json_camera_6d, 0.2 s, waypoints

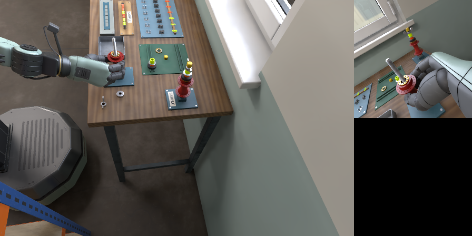R -213 -191 799, 34 -37 87, 85 51 -12, 21, tips 20 34 148, 31 74 149, 8 74 150, -13 48 79. Base. Camera 1467, 13 -52 -85
{"arm": {"position": [-0.213, -0.191, 0.799], "rotation": [0.396, -0.780, -0.485, 0.853, 0.507, -0.120], "gripper": 0.021, "thumb": [0.020, 0.034, 0.148], "index": [0.031, 0.074, 0.149], "middle": [0.008, 0.074, 0.150], "ring": [-0.013, 0.048, 0.079]}, "base": [0.000, 0.000, 0.000]}

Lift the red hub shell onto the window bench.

{"arm": {"position": [-0.213, -0.192, 0.797], "rotation": [0.395, -0.780, -0.485, 0.853, 0.507, -0.120], "gripper": 0.005, "thumb": [0.022, 0.053, 0.143], "index": [0.030, 0.066, 0.147], "middle": [0.007, 0.065, 0.147], "ring": [-0.013, 0.048, 0.075]}, "base": [0.000, 0.000, 0.000]}
